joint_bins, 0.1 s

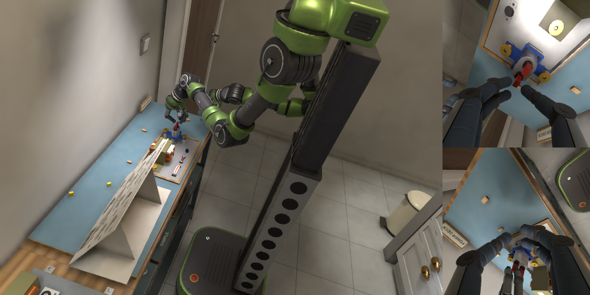R joints 1 -37 123 -35 -36 -125, 359 -262 143, 34 0 -94, -79 54 -29, 13, tips 0 -16 146, 12 15 147, -12 14 146. L joints -47 17 79 -24 -78 -100, 457 -171 137, -9 -29 -95, 88 43 -21, 13, tips 0 16 146, 12 -15 147, -12 -14 147. Torso joints 832. Base. Camera 132 1035 1021, 6 -78 -62, -95 -24 21

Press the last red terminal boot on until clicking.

128 128 128 128 128 128 26 128 128 128 128 128 128 128 128 128 118 134 120 110 115 136 27 128 128 128 128 128 128 128 128 128 128 128 128 128
